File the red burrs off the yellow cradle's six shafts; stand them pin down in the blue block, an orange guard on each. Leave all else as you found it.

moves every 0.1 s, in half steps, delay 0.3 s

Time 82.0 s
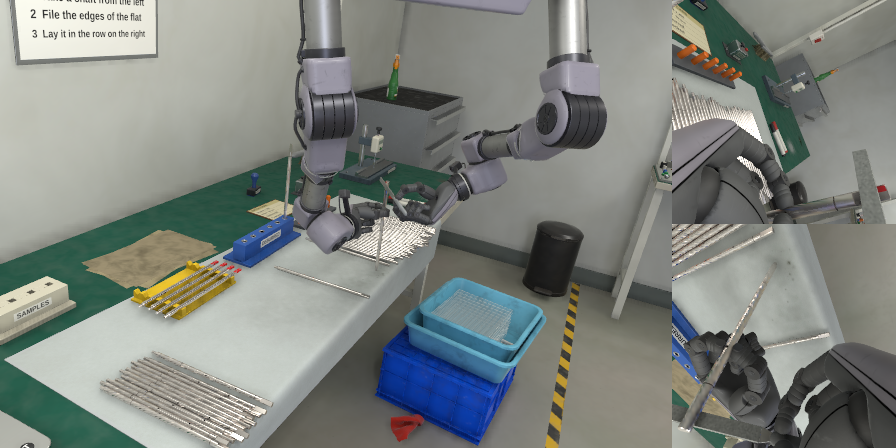C522 R545605545401490489491599492000t515536609i521554610m505545562r488543556l472540551e605538484 L544617566591490539536474410000t515463608i521447610m505455562r488457556l472460550e501547488

R482492556
R496492511500502498500
R512494466501502494500
R524496435501502492500
R521494441501502494500
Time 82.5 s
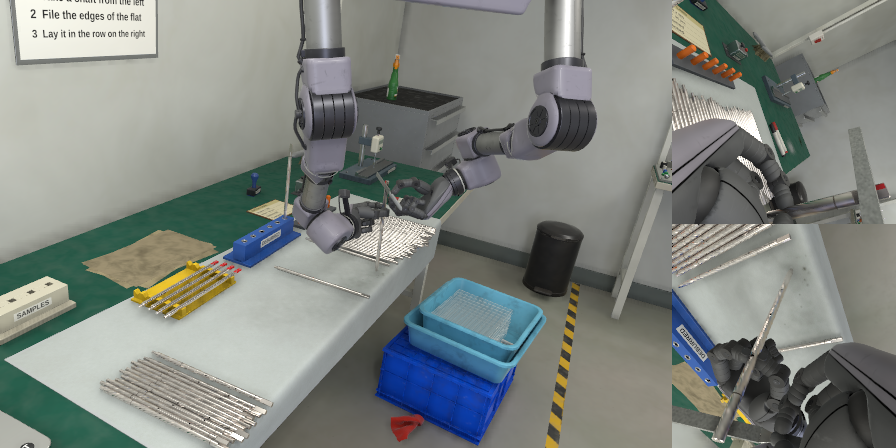C522 R542603553401490489491599492000t515536609i521554610m505545562r488543556l472540551e603540488 L544617566591490539536474410000t515463608i521447610m505455562r488457556l472460550e501547488

R504492487501500496500
R488492532
R478492563
R482494556
R498500512
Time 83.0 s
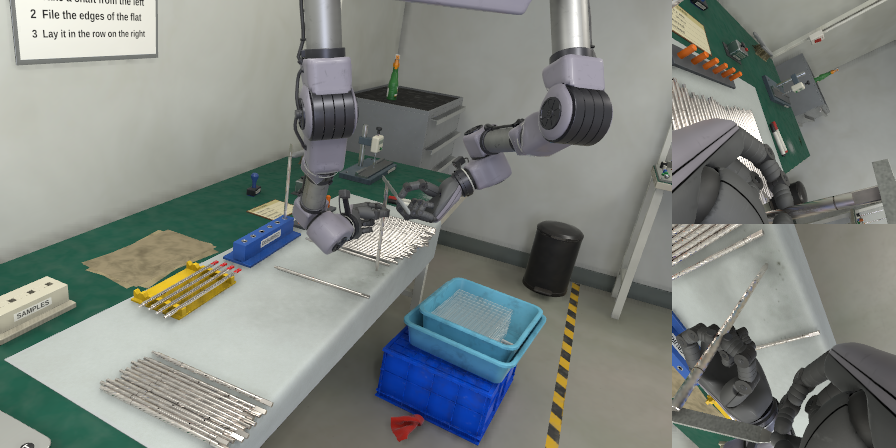C522 R545602546401495489496600493000t515536609i521554610m505545562r488543556l472540551e603536481 L544617566591490539536474410000t515463608i521447610m505455562r488457556l472460550e501547488

R513504464
R522508437
R519506442
R500504476
R480498509
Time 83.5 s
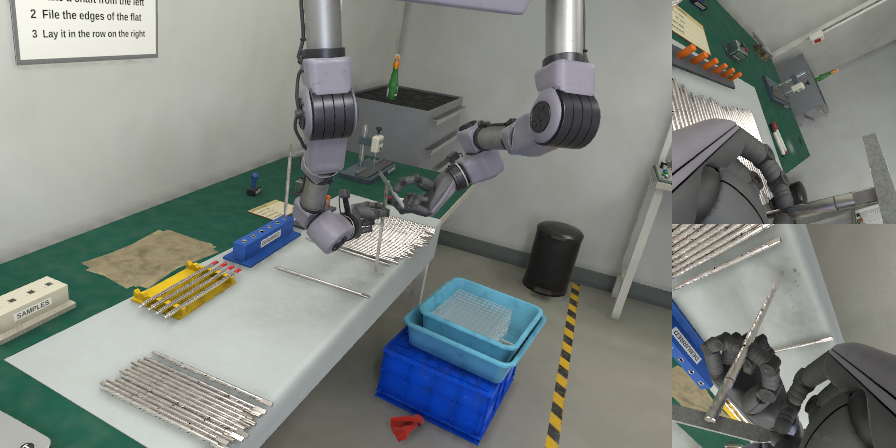C522 R545602546401495489496600493000t515536609i521554610m505545562r488543556l472540551e603536481 L544617566591490539536474410000t515463608i521447610m505455562r488457556l472460550e501547488

R469482539
R475470548
R488476534
R496490513
hold
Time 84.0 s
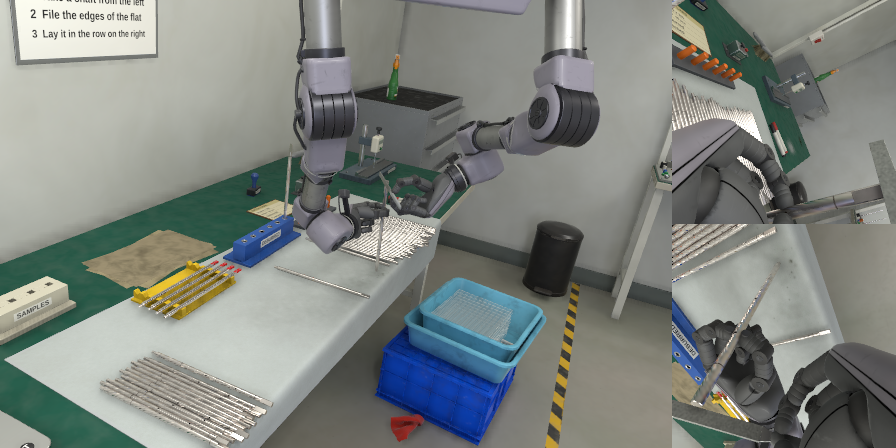C522 R541600547401495489496600493000t515536609i521554610m505545562r488543556l472540551e600536480 L543617566591490540536474410000t515463608i521447610m505455562r488457556l472460550e501547488

hold
R507502493508500503500 Lt503487496i499517484
R515502484515502509500t505516490i499486490 L499504496t503488496i499516485
R527502476522502514500t505515491i499487491 L501492496t502489497i499515487
R531502473527502517500t505514492 L496476497
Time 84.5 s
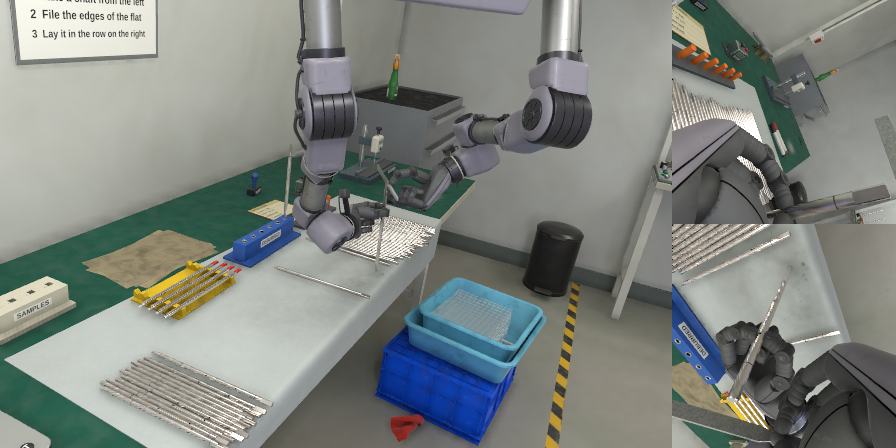C522 R540598550401495489495600493000t515536609i521554610m505545562r488543556l472540551e598538482 L544617566591490540536474410000t515463608i521447610m505455562r488457556l472460550e501547488

R534504472529502518500t504514492i499488492 L476460512499498492500t502490497i499514488
R534504472529504519500t504513492 L450454532499496484500
R531504473529504519500 L427456546498496479500
R533504473527502517500t504513493 L418460548496496477500i499513489
R531504475526502515500i499489493 L412462547492494474500
